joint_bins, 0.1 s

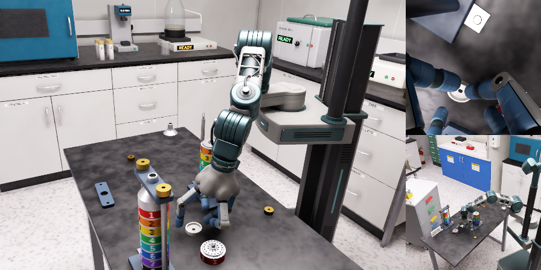R joints -20 -52 59 67 15 49 -39, 433 530 22, 19 3 -98, -17 98 -1, 47, tips 0 -33 128, -4 0 147, 0 33 127, -73 0 158. Torso joints 579. Base. Camera 539 1201 573, -11 -90 -42, -99 11 4

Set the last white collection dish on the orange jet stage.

128 129 130 127 128 126 128 74 128 128 128 128 128 128 128 128 128 128 128 128 128 128 128 128
